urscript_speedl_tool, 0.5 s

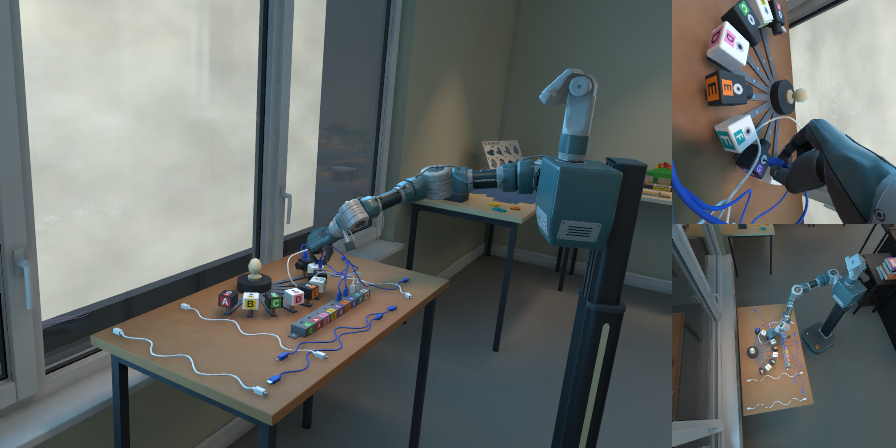R -11 608 1774, 5 84 54, -99 9 -6, 2, tips 19 34 125, 16 56 125, 7 45 62, -10 43 56, -22 42 51. Base. Camera 714, 2 26 96, 100 -7 0

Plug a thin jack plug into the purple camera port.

speedl(in_tool([0.000, 0.005, 0.007, 0.00, 0.00, 0.00]), a=5)
rq_move(255)
set_thumb([0.000, 0.000, 0.000])
set_index([0.000, 0.000, 0.000])
set_middle([0.000, 0.000, 0.000])
set_ring([0.000, 0.000, 0.000])
set_little([0.000, 0.000, 0.000])
set_base([0.000, 0.000, 0.000])
